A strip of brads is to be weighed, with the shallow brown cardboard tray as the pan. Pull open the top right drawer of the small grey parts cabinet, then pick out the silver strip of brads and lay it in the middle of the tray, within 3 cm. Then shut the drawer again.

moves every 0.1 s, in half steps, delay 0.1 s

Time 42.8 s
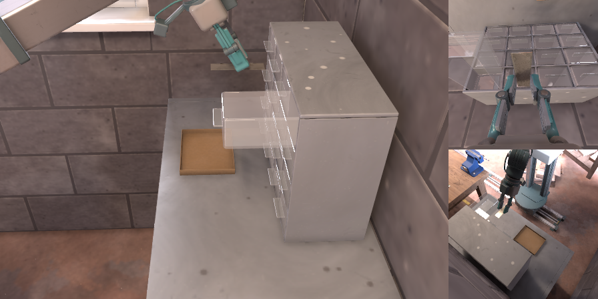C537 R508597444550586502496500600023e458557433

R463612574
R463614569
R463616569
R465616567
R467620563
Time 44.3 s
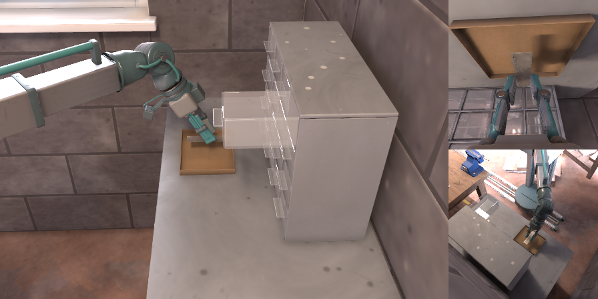C537 R494659473550586502496500600023e446610455

R500500500
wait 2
R500512500
R498522501
R497534503
R497538503
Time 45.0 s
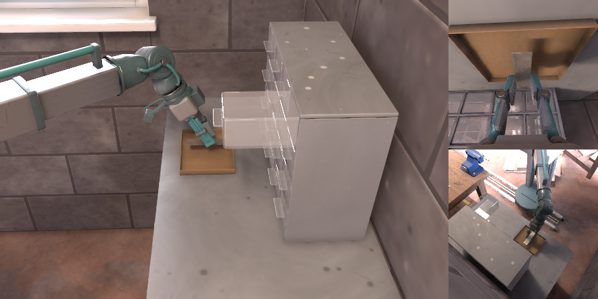C537 R494662473550587502496500600023e446612456

R496534501
R497528500
hold
R500506500500500500512
hold
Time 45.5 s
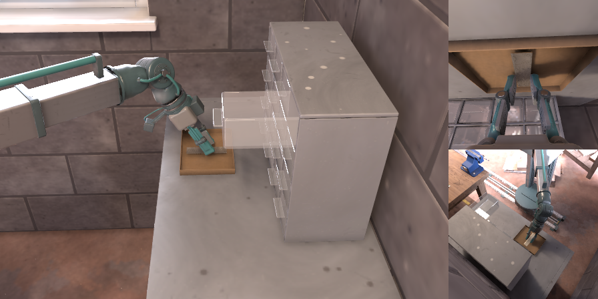C537 R493667473550586502496500600023e446617456

hold
hold
hold
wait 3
R497484500
R496464498
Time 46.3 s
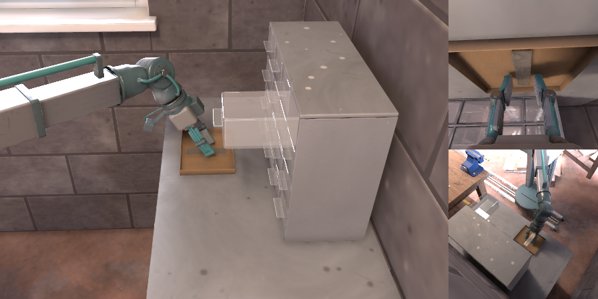C537 R493667473550587502496500600035e446617456

R491432486500500497500
R487410472501500494500
R484400446501500489500
R481400423500500484500
R481404404501500479500
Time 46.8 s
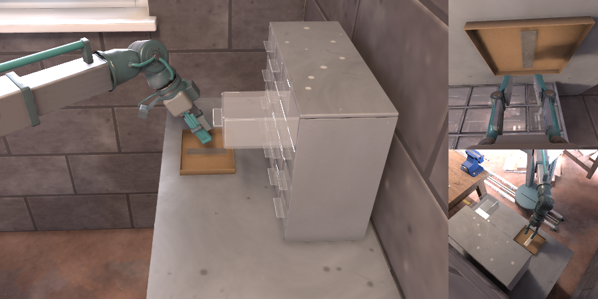C537 R491651468554584502496500600035e440602448

R479408396499500477500
R480408393501500476500
R480410393501500476500
R480410393501500476500
R480410393500500474500
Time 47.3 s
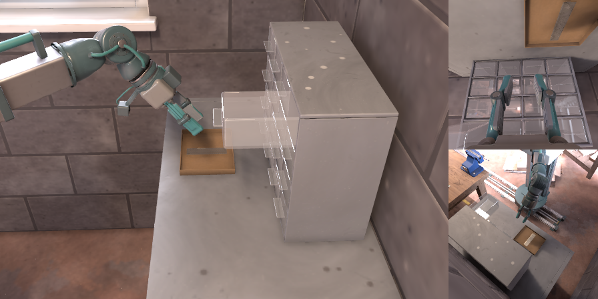C537 R487631445567574503496499600035e427591426

R480412393500500474500
R482412393501500476500
R496418397501500479500
R514424403500502482500
R536442421499502486500
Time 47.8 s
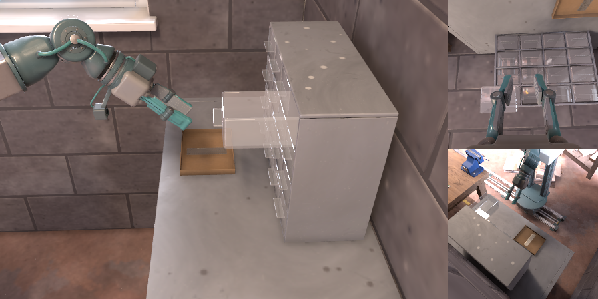C537 R484612422578562504495499600035e418582405

R552462440
R551480464499500496500
R541490477500500497500
R522496489
hold
